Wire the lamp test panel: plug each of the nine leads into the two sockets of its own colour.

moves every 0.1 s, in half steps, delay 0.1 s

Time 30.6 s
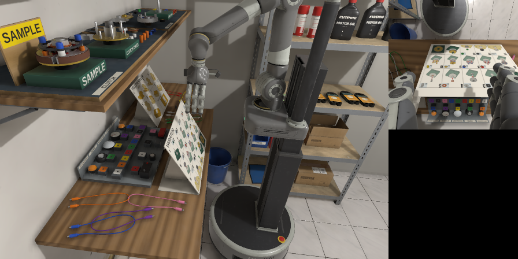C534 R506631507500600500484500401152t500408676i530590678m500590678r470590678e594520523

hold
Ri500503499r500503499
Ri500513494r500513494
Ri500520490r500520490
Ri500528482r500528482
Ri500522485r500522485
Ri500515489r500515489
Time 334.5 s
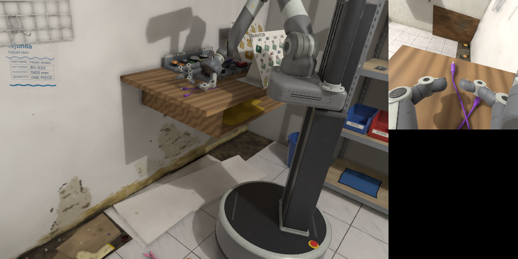C527 R505614584441552438422482560021t500476658i530623659m500521660r470623658e592489622

Ri500504496
Ri500503497
hold
R498502498
R490508490500498502500
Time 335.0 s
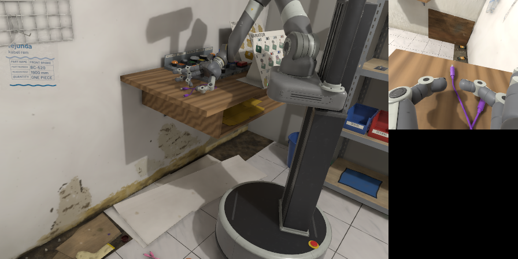C527 R503615582438550440424482563022t500476658i530621661m500521660r470625657e593494627

R480516484500496502500i500503497
R474520481500496500500
R474520479500496500500
R478518478i500503497
R478516480500498502500
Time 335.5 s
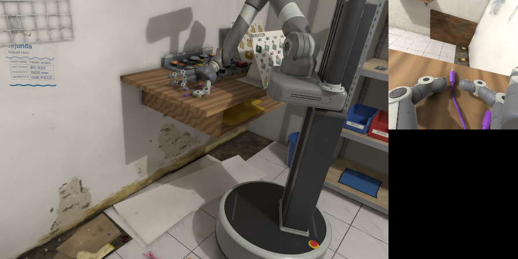C527 R498620577440549437422482560022t500476658i530619662m500521660r470625657e588499630

R482512486i500503497
R490510490500500500500i500503497
Ri500503497
Rt500499501
Ri500505496
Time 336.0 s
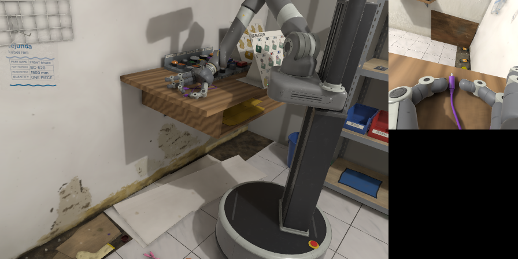C527 R495621575441549436422483560021t500477657i530616665m500521660r470625657e584502631

Rt500498502
Rt500503501i500509492m500496500
Rt500504501m500495500
Rt500505501
Rm500495500
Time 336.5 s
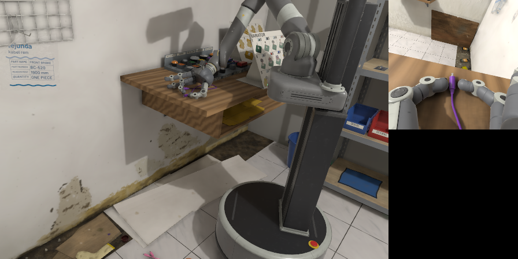C527 R495621574441549436422483560014t500480657i530621660m500517660r470625657e584502631

Rt500504500m500495500
Rt500504500m500495500
Rt500504500m500495500
Rt500504500m500495500
Rt500504500m500495500
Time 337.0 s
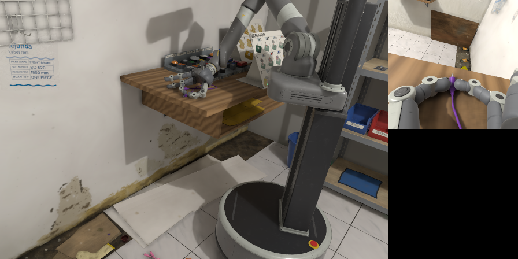C527 R495621574441549436422483560005t500483658i530621660m500511660r470625657e584503631

Rt500500499m500499500
Rt500505496i500502498m500491494r500497503
Rt500511493i500498501m500483488r500493506
Rt500515491i500494505m500478484r500493506
R498500504i500493505r500492506
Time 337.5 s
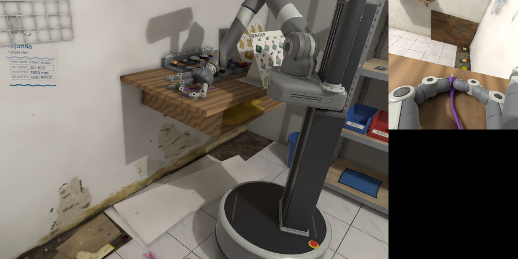C527 R495622574440549436422483560004t500483658i530618663m500510660r470621660e584503631

R498494504t500516491i500494504m500477485r500492506
R498486502i500495503r500492506
R502480500t500513493i500498501m500481488r500492505
R502474500t500509495i500501500m500486492r500492505
R500474500t500508495m500488493r500492505
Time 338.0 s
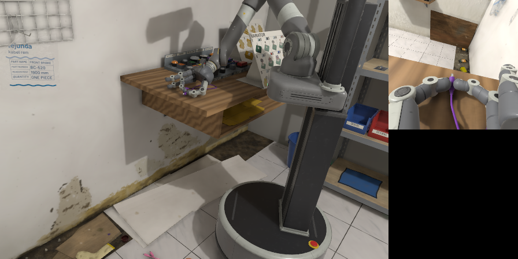C527 R495617574440549437422482560004t500483659i530603673m500510661r470608669e586499629

R500482500r500492505
Rr500492505
Ri500499500r500493504
hold
R500498502t500509495i500497501m500487492
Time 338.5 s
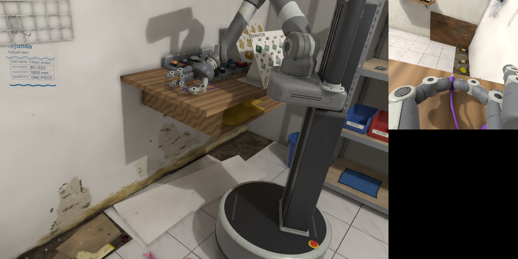C527 R495615574440549437422481560004t500483659i530605672m500510661r470598675e586497627

R498480514506498502500t500510494i500495502m500486491
R495460530516494506500i500494503m500485491
R495438548534484513500i500494503r500499500
R493424562550474517500i500494503
R493424568560470521500t500512493m500482489
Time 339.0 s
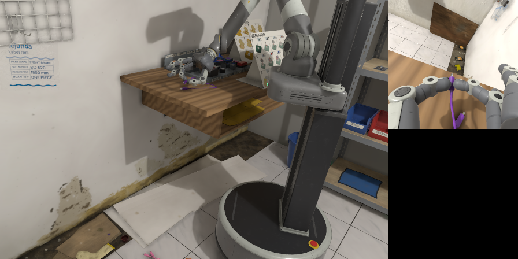C527 R493602585442558443419461544004t500483659i530598675m500510661r470596676e590482614

R495430566566468523500t500514491m500480486r500498500
R499436564570466523500t500515490m500477484
R501444560570466521500t500517489m500474482
R501450556568466519500t500519487m500472479
R501452558570466515500t500520487m500471478
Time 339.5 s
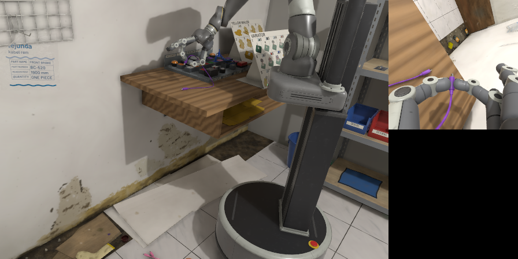C527 R493586603441575468427434481004t500483659i530595676m500510661r470594676e598467592

R501454558570464513500
R499456560568462509500t500520486
R501460570568460505500
R504462578568460503500
R510468592562462501500t500521486m500470477
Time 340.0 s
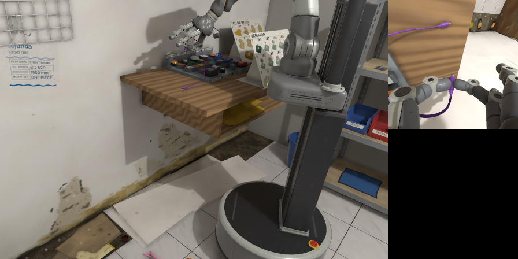C527 R493575620440580495449458425003t500483659i530595676m500510661r470594676e601462580

R514474606552466499500
R518486618526478503500
R522496622502490506500
R525506625
R526512621496500504500
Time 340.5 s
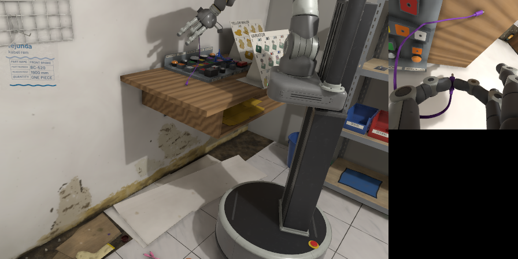C527 R497570651438578504469481407003t500484659i530595676m500510661r470594676e605465590

R526514617t500519487i500499500m500472480r500500501
R530518619502504500500t500517489i500497501m500475483r500498501
R534522617506508498500t500514491m500479487
R538526611510510496500
R546530607512512494500t500516490i500501500m500477485r500501500
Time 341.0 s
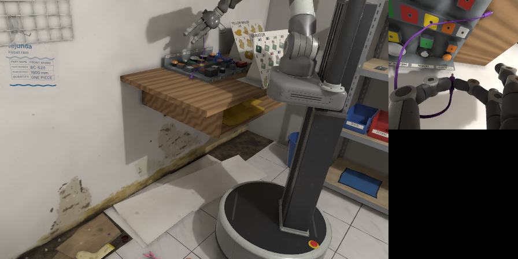C527 R506576688439578508466483408003t500484659i530593677m500510661r470592677e606479614

R552534603512514492500t500518489m500474482
R556536599512516492500t500519487m500471479
R560540595512518492500t500521485m500469476
R560542593508520492500
R560546593502520494500
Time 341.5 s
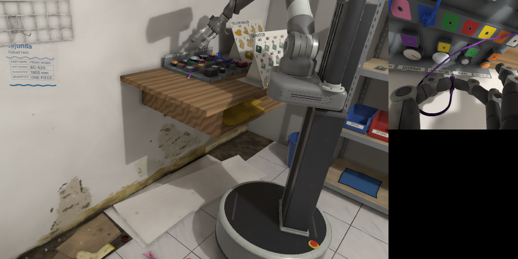C527 R521586713446581523453493412003t500484660i530594677m500511661r470594677e606486622

R558554589498518500500
R556560583494512504500t500520487m500471479
R541564557496506502500t500521485m500468476
R518564524t500520486m500470478
R500540502
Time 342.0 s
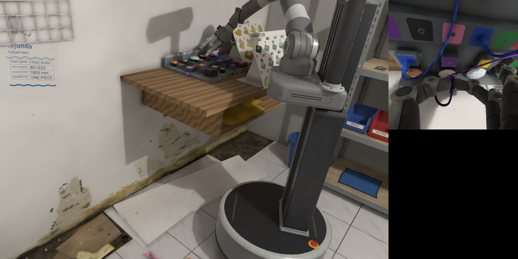C527 R534604734449582525444490418003t500484660i530594677m500511661r470594677e608505636

hold
Rt500519487i500499500m500472480r500499500
Rt500516490i500497501m500477485r500496501
Rt500512492i500496501m500482489
R500500500t500512493i500499500r500499500
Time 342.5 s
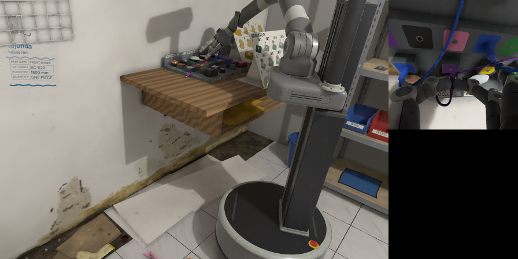C527 R534606734449582526444491418003t500484660i530592677m500511662r470591677e608505636

Ri500501500r500502499
hold
R500502500500502498500i500502499r500503499
R500502504500504494500
R500504504500504494500
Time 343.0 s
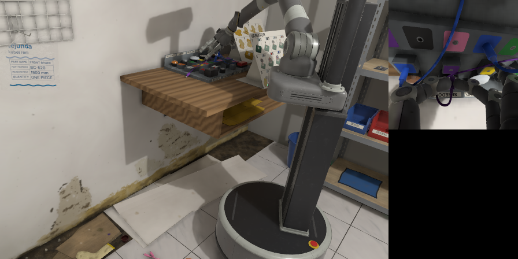C527 R534606734451583527443492419003t500484660i530593677m500511662r470593677e606505636

R500508504
R500512502
R500512500
R500510500
hold
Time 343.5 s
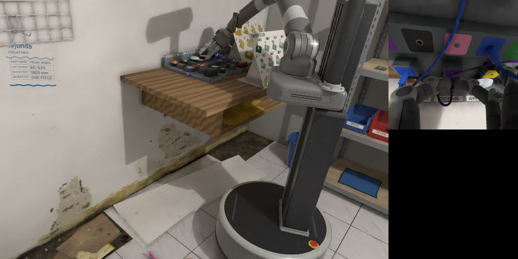C527 R534609735452583527442493419003t500484660i530594676m500511662r470594676e605506637

Rt500513492i500501500m500481488
Rt500514490m500478486r500501500
Rt500516489m500475483
Rt500518488m500473481
Rt500520486m500471478
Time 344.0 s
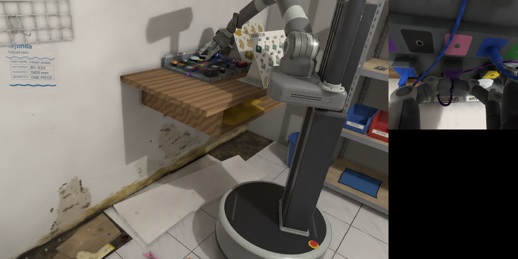C527 R534609735452583527442493419003t500484660i530595676m500511662r470595676e605506637

R500504498504500502500t500526481m500463469
R500506494512498510500t500526480m500462467
R502506492514498512500t500527479
R502508494m500461466
R498510496502500502500e504502500
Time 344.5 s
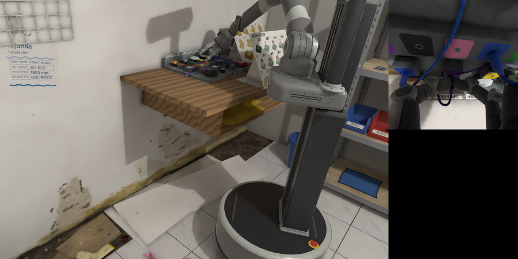C527 R534609735447578533442495418003t500484660i530595676m500510662r470595676e612506637

R498512496e498502502
R498514496e500504504
R498516496e502508504
R498518496e502508504
R498518496e502508504
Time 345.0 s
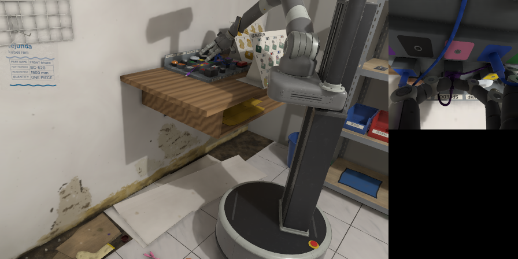C527 R534610735447578534442496419003t500484660i530596676m500510662r470595676e612506637

R498522496e502510506
R498524496e502510506
R498524496e500510506
R498524496498500500500
R498524496
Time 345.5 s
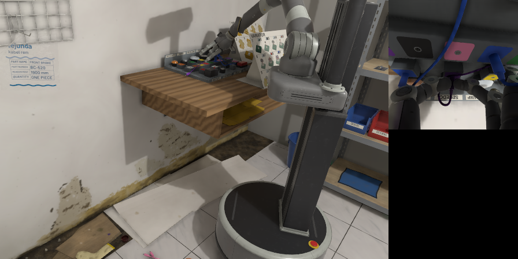C527 R534610735446577534442496419003t500484660i530596676m500510662r470595676e612506637

hold
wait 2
R498524496
hold
R498526496
hold
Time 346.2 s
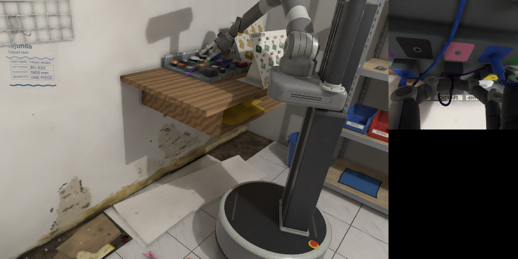C527 R534610735446577534442495419003t500484660i530596676m500510662r470595676e612506637

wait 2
R498522496t500525481i500502499m500464470r500502499
R498518496t500514489i500513493m500479484r500514492
R496512496t500501496i500521487m500499495r500520488
R496502496t500496498i500527482m500507498r500521487
R498492498t500496498i500522484m500508499r500519486
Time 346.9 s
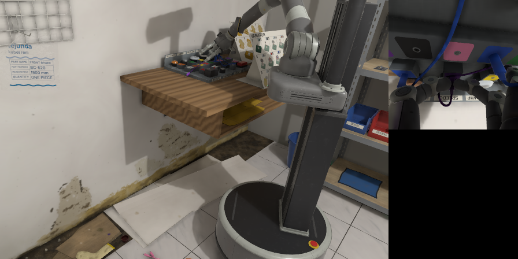C527 R534611734447578533442495419004t500483659i530609668m500511660r470609668e611506637

R498480498t500496499i500516487m500508501r500511491
R492480504t500497499i500506495m500504501r500507494
R486484508i500499500m500501501
R490492506i500497502m500499500
R496496502i500498502
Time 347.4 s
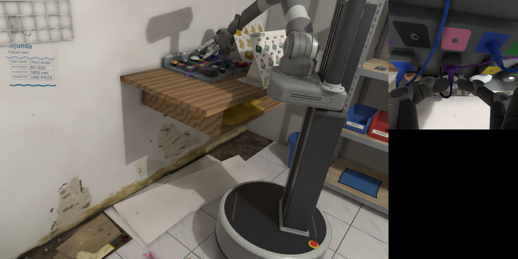C527 R532607735447578533442495419016t500479657i530626656m500518660r470624657e610505636

Rt500499501
hold
Rt500500501
hold
R500502500t500505501m500495500
R498504502t500505500
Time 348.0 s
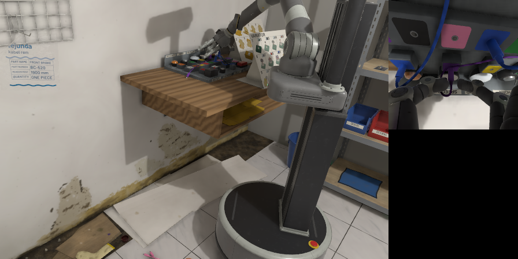C527 R532606735447578533442495419015t500479658i530625657m500518660r470625657e609505636

R496502502t500505500m500495500
Rt500499500m500495500
Rm500495500
R498502498m500495500
R500502500m500495500
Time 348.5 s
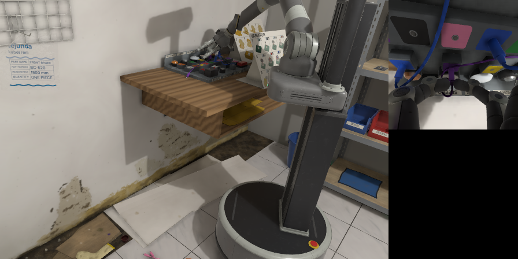C527 R531607735447578533442495419005t500481658i530625657m500510660r470625657e609505637

R502502500t500504498i500499501m500495497r500499501
R504504498t500505498i500498502r500497503
Ri500497502r500496504
Rt500506498i500497502m500494497r500495504
R500506498i500498502m500493496r500495504
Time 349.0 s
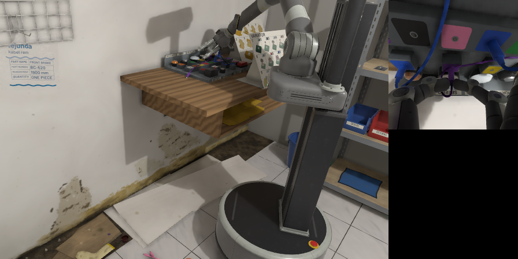C527 R532607735447578533442495419004t500481658i530622659m500509660r470622659e609505636

R500508498t500506498i500495504m500492496
R500510498t500506497r500497502
R500514498t500507497i500498502m500491495r500497502
R500516498
R500518498t500508497i500505496m500489494r500498502
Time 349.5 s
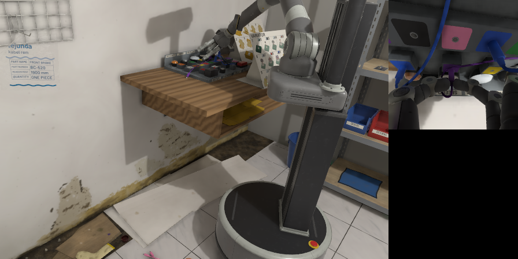C527 R532607735447577534442496419004t500482658i530616665m500510660r470616664e610505637

R500520498
R500520498t500508496m500487493r500498502
R500522498
Rt500509495i500502498m500486492
hold
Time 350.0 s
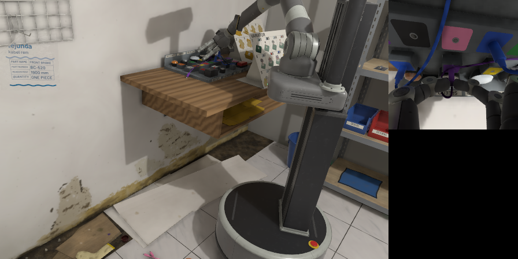C527 R532607735447577534442496419004t500482658i530616665m500510660r470614666e609505637

Rt500510495i500502498m500484491r500499500
hold
Rt500511495i500504497m500483491r500498501
hold
R500524498t500512494i500504497m500482489r500498502
R500526498
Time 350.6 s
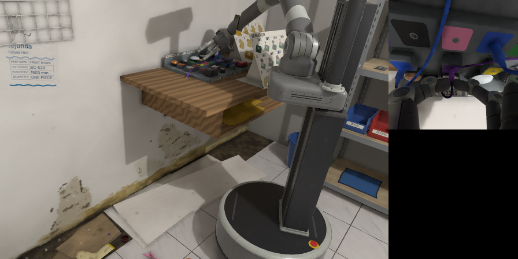C527 R532607735447577534442496419004t500482658i530614666m500510660r470612667e609505637

R500528498t500513493i500500499m500480488r500497502
R500530498
hold
R500522496t500514493i500502498m500478487r500499501
hold
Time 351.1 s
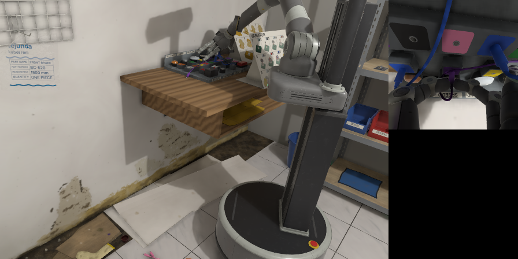C527 R532609736447577534442496419005t500482657i530610668m500510659r470609669e610506637

Rt500515492m500477486r500498501
Ri500505496m500476485r500499500
hold
R498516498t500514493i500503498m500478487r500502498
R498504498t500508496i500505496m500489493r500509494
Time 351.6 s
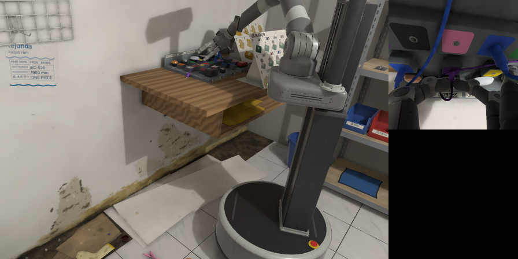C527 R532609735447577534442496419004t500482657i530609670m500510659r470607670e610506637

R498498498t500500499i500511492m500503499r500515489
R498496498t500498500m500508500r500515489
R500494498t500497500i500510492m500509501r500510492
R506492496i500505496m500508501
R512482494500500496500t500497501i500505496m500503501
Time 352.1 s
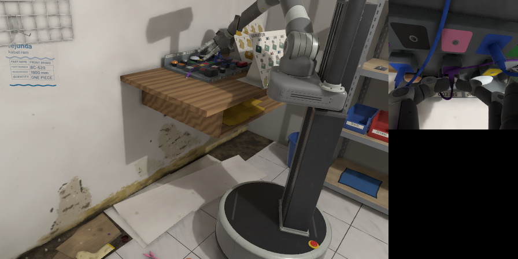C527 R532608735447578533442495419013t500481657i530617664m500517660r470623658e610505636

R514470494500500490500
R508460496500498476500t500499500i500505496m500499500
R498454502501498458500t500501500i500505496e409464468
R490446510501500446500e397482472
R486444514503500440500e392504480
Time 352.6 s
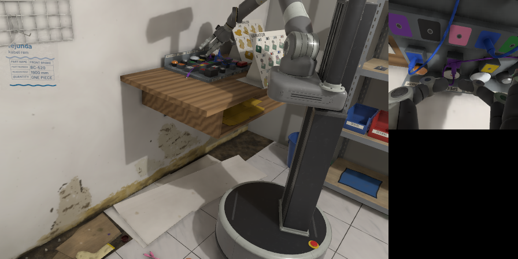C527 R534598734465588533444509418016t500479658i530623659m500519660r470624657e595497629

R484444516503502438500e386524488
R478444514503502442500e386544494
R476442514503502448500e396560498
R480438510503502460500
R484436506501500474500
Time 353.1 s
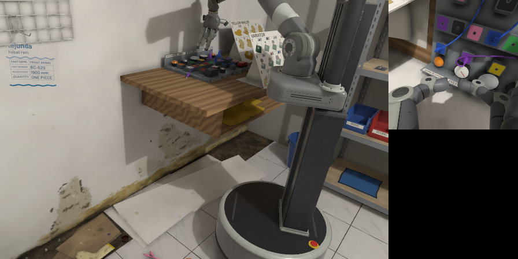C527 R531584738508593536455536418015t500480658i530625657m500519660r470624657e572505627

R492444502500500488500
R498456502
R500476500
hold
R500500500
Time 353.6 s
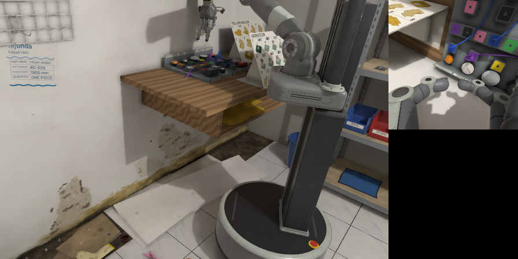C527 R529571739519591537459541419015t500480658i530625657m500519660r470624657e565511628

hold
hold
hold
R492508484494510508500t500496500m500503500
R485516466486520518500
R483520464479534528500
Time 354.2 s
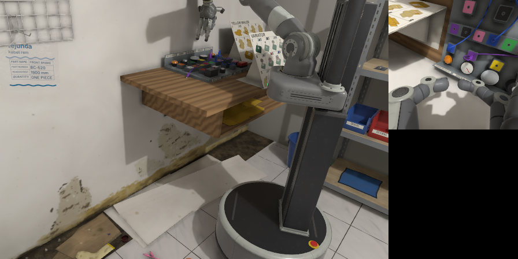C527 R528572736517593532453536420017t500479658i530625657m500519660r470624657e566512628

R485522468473546535500
R487526460467546539500
R487526444465538537500
R489520428465532535500
R486520420461528531500
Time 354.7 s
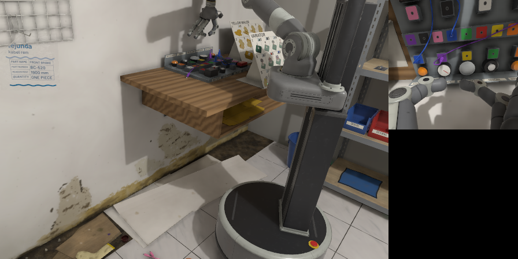C527 R523579723492600503420496440022t500476658i530625657m500521660r470624657e574510632

R484524412457528525500
R478530406456530519500
R474532397456534511500
R470534395458538503500
R468540399466542495500
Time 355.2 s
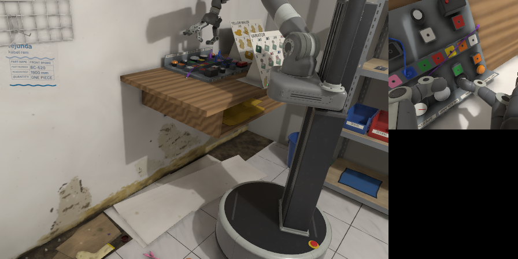C527 R518585699472592474411465471022t500476658i530625657m500521660r470624657e581503630

R468542401472544489500
R464544401478546486500
R460548403482546482500
R454548409485544472500
R450544419489540466500
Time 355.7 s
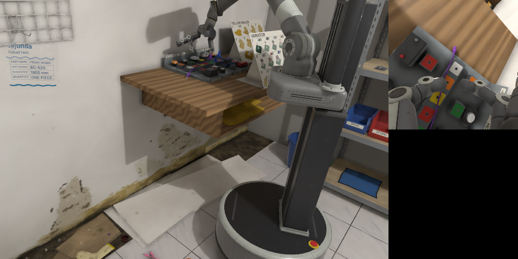C527 R508597671468588465406473520022t500476658i530625657m500521660r470624657e578493621

R459542435493526474500
R477536454498514486500
R492522478
R498506492
R500500500500500500500
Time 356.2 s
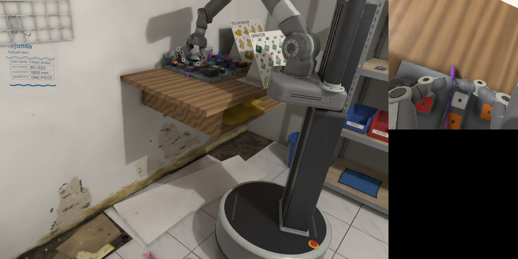C527 R500607655478591466409493542022t500476658i530625657m500521660r470624657e567492613

hold
R500502500
R494520492496498502500
R490540486492496506500
R488550486492494506500
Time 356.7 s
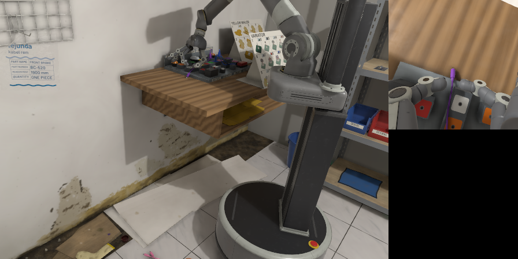C527 R499611654477590464409493541022t500476658i530625657m500521660r470624657e567493614

R488544486494496506500
R492532490
R496518494
hold
R498506498
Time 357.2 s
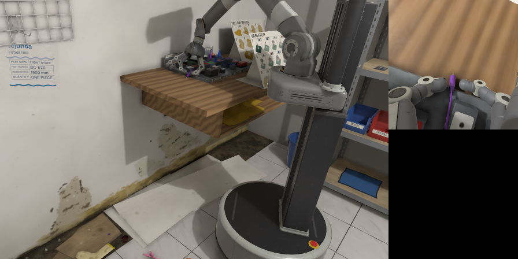C527 R497619651475588460408492539022t500476657i530625657m500521660r470624657e565499619

hold
hold
hold
Rt500499502
hold
